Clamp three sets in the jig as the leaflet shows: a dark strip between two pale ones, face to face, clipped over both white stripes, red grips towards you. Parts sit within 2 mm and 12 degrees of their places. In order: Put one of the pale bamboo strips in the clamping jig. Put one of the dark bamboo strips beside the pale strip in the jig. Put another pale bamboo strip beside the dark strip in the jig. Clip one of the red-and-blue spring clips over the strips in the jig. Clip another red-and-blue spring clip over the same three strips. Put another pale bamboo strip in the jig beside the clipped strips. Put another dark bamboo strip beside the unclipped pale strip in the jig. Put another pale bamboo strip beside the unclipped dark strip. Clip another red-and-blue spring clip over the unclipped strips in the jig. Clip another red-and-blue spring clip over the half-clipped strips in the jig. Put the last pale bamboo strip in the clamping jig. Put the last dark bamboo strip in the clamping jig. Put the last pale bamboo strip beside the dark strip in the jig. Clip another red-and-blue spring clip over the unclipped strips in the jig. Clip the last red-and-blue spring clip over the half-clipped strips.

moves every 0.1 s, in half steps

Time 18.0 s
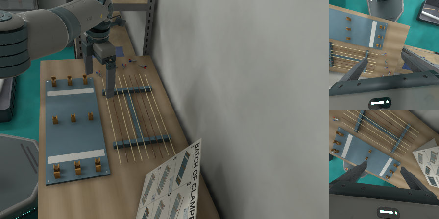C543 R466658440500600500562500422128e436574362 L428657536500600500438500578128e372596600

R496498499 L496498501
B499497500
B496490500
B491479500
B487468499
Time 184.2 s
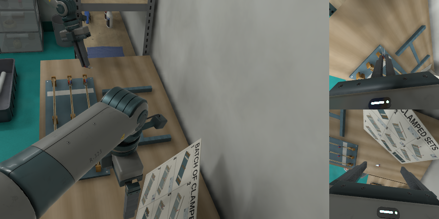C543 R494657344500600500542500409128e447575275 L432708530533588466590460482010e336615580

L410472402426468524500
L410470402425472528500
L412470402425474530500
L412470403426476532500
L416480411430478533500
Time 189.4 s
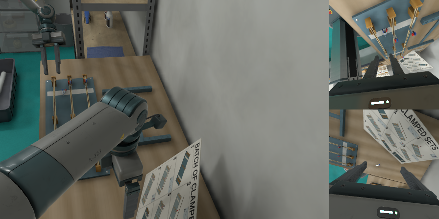C543 R494657344500600500542500409128e447575275 L405700500522563425597481512048e323614578

L515522500558552462500e543502507
L515524500557554466500e552508507
L515524502558558468500
L515524502557560472500
L514522505555564475500
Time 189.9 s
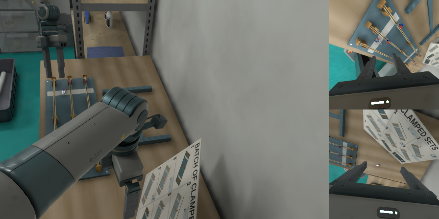C543 R494657344500600500542500409128e447575275 L408705500515584448584462462061e333616579

L514522505553566480500
L514520505552568484500
L514520505551570490500
L514520505550570495500e613532482
L514522505548572500500
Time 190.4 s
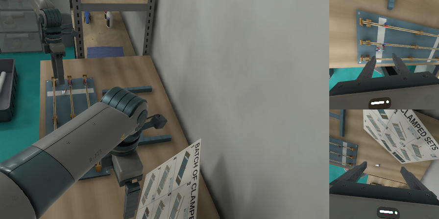C543 R494657344500600500542500409128e447575275 L411710501506597478548477415061e351624577

L512526505544570503500
L507544504534556503500
L503558503524536504500
L501552502513518503500
L498536501
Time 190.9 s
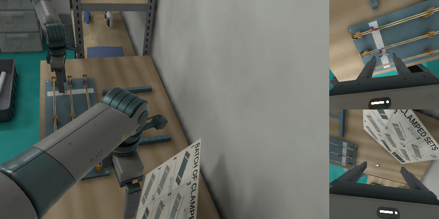C543 R494658344500600500542500409128e447575275 L413719501500600500514500401061e368631571

hold
hold
hold
hold
hold
L498512501
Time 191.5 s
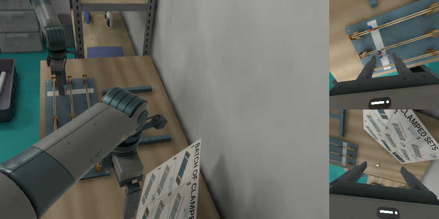C543 R494658344500600500542500409128e447575275 L413721501500600500513500401061e369632570

L498526501
L498534501e503510495
L498530501
L498520501
L496512501
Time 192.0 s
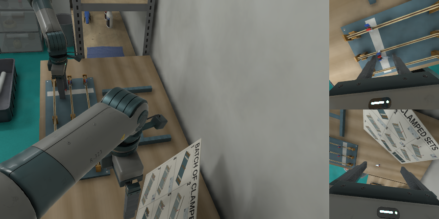C543 R494658344500600500542500409128e447575275 L414727501500600500513500401061e369634569

hold
hold
hold
L498500501500500500478
hold
hold
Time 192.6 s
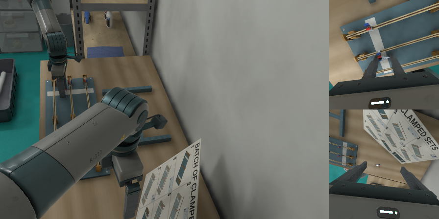C543 R494657344500600500542500409128e447575275 L413728501500600500513500401043e369635569

hold
hold
L498498501499500498495
hold
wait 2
L498476501
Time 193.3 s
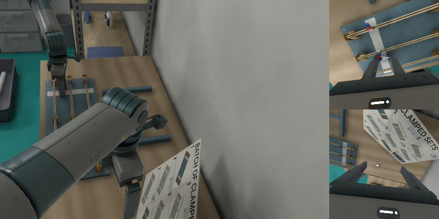C543 R494657344500600500542500409128e447575275 L413728501501600500513500401043e368635569

L498450501
L500412506500498500500
L496386516501492502500e500440529
L496372540499476502500e481424538
L496376569499460502500e456414543
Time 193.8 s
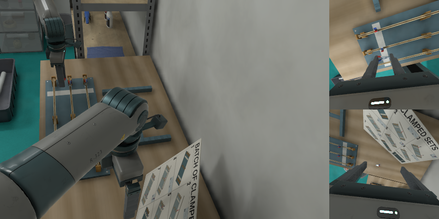C543 R494658344500600500542500409128e447575275 L414710504501600500518500402043e367626573

L496404600498442501500e425416543
L494434624500430500500
L493470636500422500500
L494496638500420500500
L497530635500422500500
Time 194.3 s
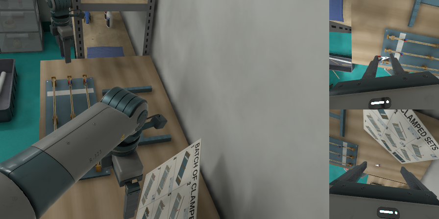C543 R494657344500600500542500409128e447575275 L413697528500600499562499422043e349611581

L498560625502428499500
L497596598502444499500
L498618569502460499500e495534491
L496618538502478499500e511542489
L496600518e518540489
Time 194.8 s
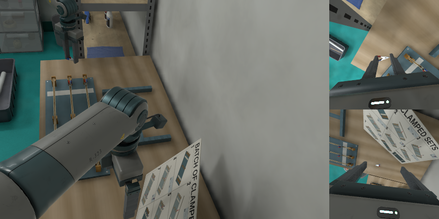C543 R494657344500600500542500409128e447575275 L413716548499600499588500452043e342615580

L497566505
L498538499
hold
hold
hold
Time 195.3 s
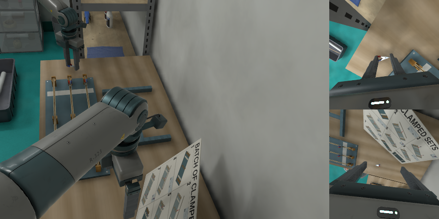C543 R494657344500600500542500409128e447575275 L413725548500600500588500453043e344619579

hold
L500506500
L500512500
L500518500
L498520501
L498518499
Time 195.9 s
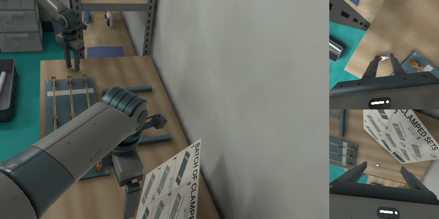C543 R494657344500600500542500409128e447575275 L413728548500600500588500453043e344620578

L498514499
L499510498
hold
hold
L498500501
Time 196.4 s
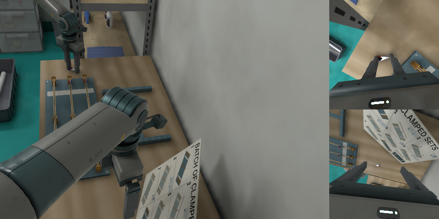C543 R494657344500600500542500409128e447575275 L413730548500600500588500453043e345622578

hold
hold
L498500501500500500519
hold
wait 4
L498476501
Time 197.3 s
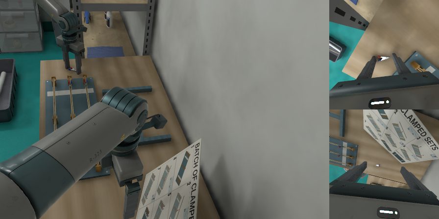C543 R494657344500600500542500409128e447575275 L413730548500600500588500453062e345622578

L498454501499506498500
L496438501498522492500
L494440500494542485474
L492456502495560481500
L493472504494570477500
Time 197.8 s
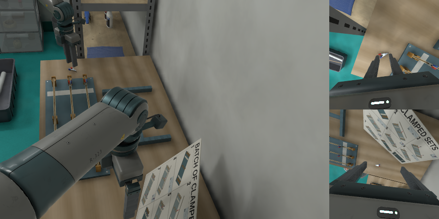C543 R494657344500600500542500409128e447575275 L412720548508600497573492432036e338615580

L495484503497574474500e453466504
L495488503499574471500e453462504
L492488502500574471500e455466502
L492486502502572470500
L492486502506572469500
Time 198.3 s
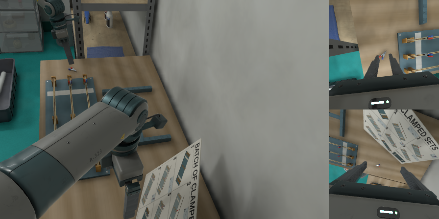C543 R494657344500600500542500409128e447575275 L411717549523596488525482405036e328608580

L492486502508572467500
L493488504512572466500
L493488504513570465500
L493490504515568463500
L492498502515564465500
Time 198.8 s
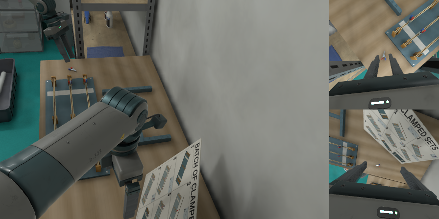C543 R494657344500600500542500409128e447575275 L410715550539590480471491405036e319603580

L494522502513550472500
L496544501509532481500
L498546501506516490500
L498532499
hold
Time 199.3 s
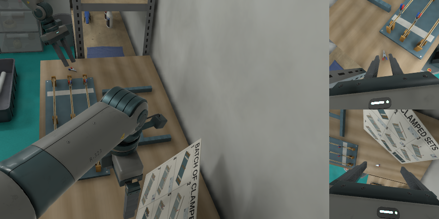C543 R494657344500600500542500409128e447575275 L410722550544587476453500412036e319605579

L498504499
hold
hold
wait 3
L498506501
L498516501
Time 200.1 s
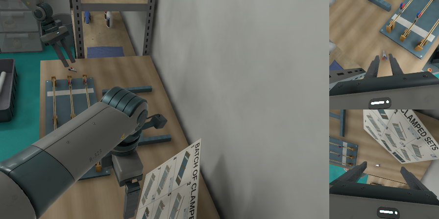C543 R494657344500600500542500409128e447575275 L410723550544587477453500412036e320606579

L496524499
L498526499
L498524501
L500518500
L498512501
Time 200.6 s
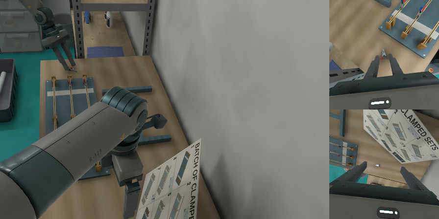C543 R494657344500600500542500409128e447575275 L410728550544587477453500412036e322609579

L498506501500498500500
hold
L498500499
hold
L498500499500500500472
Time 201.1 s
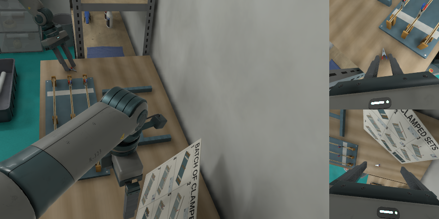C543 R494657344500600500542500409128e447575275 L410729550544587477454500411036e322609579

hold
hold
hold
hold
L500500500500500500497
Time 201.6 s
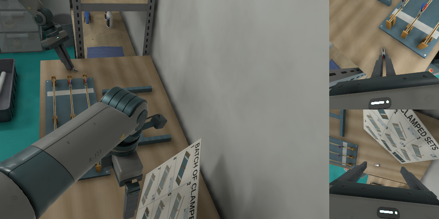C543 R494657344500600500542500409128e447575275 L409729550544587477454500411009e322609579

hold
hold
hold
L499476498
L499450496498498501500
L498422486486488504500
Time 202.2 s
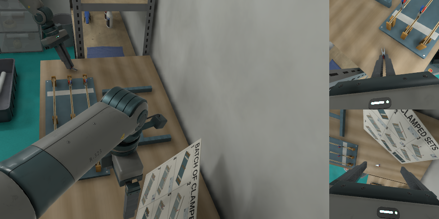C543 R494657344500600500542500409128e447575275 L410726550544587477454500411009e321608579

L495412472473474509500
L493428458461460517500
L495452450452452523500
L494472446449446526500e507494502
L495480443448446529500
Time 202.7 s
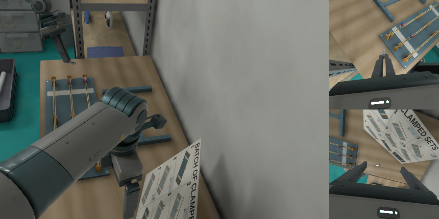C543 R494657344500600500542500409128e447575275 L409713542541584466482471406009e317602579

L493482444448446530500
L493482444447448533500
L491482444448448537500
L493482444448448539500
L491482444451450540500
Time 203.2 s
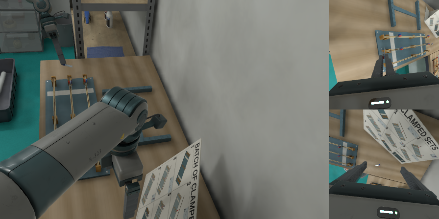C543 R494657344500600500542500409128e447575275 L407709531537579451528440425009e318603579

L493482444451450542500
L491480444452452544500
L493480444450454546500
L492480446453454548500
L492480446453456550500
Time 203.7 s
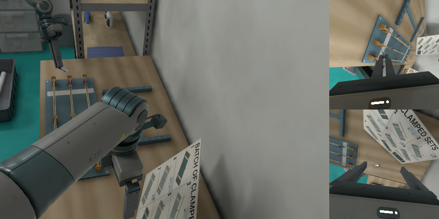C543 R494657344500600500542500409128e447575275 L406706519533570437569437466009e320605580

L492480446454458552500
L491480444454460554500
L494480446455460556500
L492480446455462557500e526510503
L492482448455464557500
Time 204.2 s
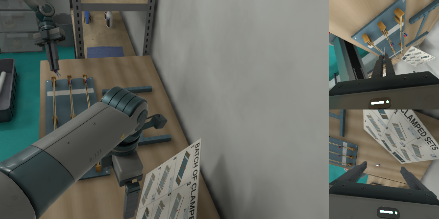C543 R494657344500600500542500409128e447575275 L405702508528559424594466508009e324607580

L493490450459468556500
L493516458468476544500
L497542472479484530500
L496546486
L498532494
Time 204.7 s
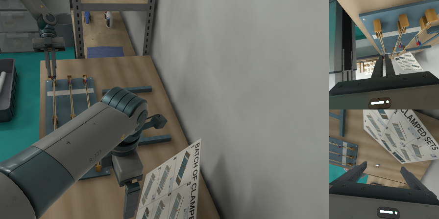C543 R494657344500600500542500409128e447575275 L404706500525550417596499528009e330613579

hold
L498504501500500500500
hold
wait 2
L498506499
L498512499
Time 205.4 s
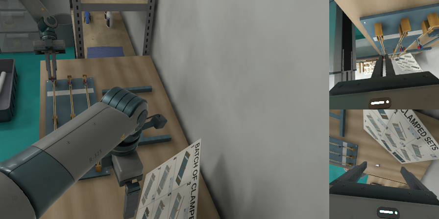C543 R494657344500600500542500409128e447575275 L404708500525550417596500529009e331615579

L498518499
L498518499
L498518499
L498514501
L500510500
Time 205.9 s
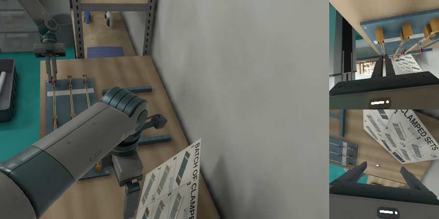C543 R494657344500600500542500409128e447575275 L404712500525550417596500528009e332617578

hold
hold
L498500501
hold
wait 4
L498500499500498500531
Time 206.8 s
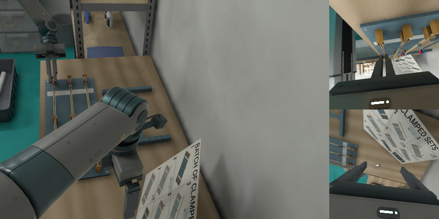C543 R494657344500600500542500409128e447575275 L404712500525550417596500528009e332618578

hold
hold
L498498501500500500500
hold
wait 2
R489514499500512500460e500490500 L498474499
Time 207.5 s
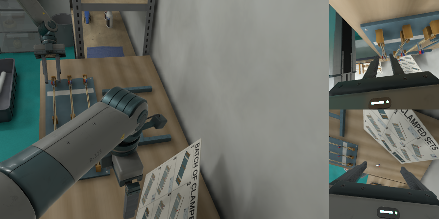C543 R494657344500600500542500409125e447575275 L404712500525550417596500529040e332618578

R479532499500526500460e503480505 L496446501502500499500
R467558499500544500460e500492500 L491414513511500503500
R456576499500558500460 L481400528525500508500
R448592499500570500460 L471416545539502512500
R444600499500576500500 L464446553545502515500
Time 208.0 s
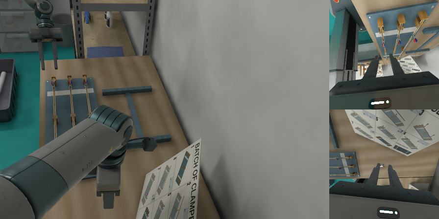C543 R487672344499600500506500400030e447576275 L401696505522563426596500529040e324603581

R442604499500578500500 L470476549541500514500
R444604500499580498500 L477492539532500510500
R443604503499580498500 L488498524518500506500
R443604503501580498500
R442604501502580499500
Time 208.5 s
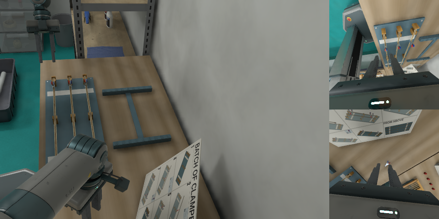C543 R475694345500600500450500413030e445592273 L397694512519576438596500529040e319597580

R442606501500580500500
R444610500500578500500
R449612501500572500500
R463604500499552498500
R475590500499532498500
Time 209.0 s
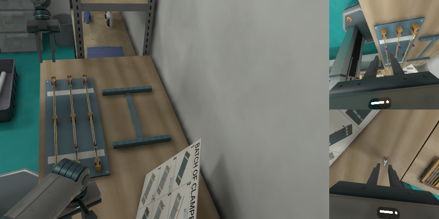C543 R465717345500600500415500448030e436614273 L397694512518576438596500529040e319597580

R487562499
R496536499
hold
R500504500500500500500
hold
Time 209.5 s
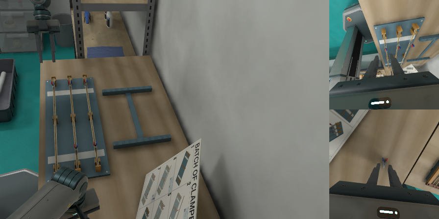C543 R465724345500600500413500451030e432622274 L397694512518576438596500529040e319597580

hold
hold
R498498499
hold
L498498499
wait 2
R498512499500498500500
R498526499
R498532499
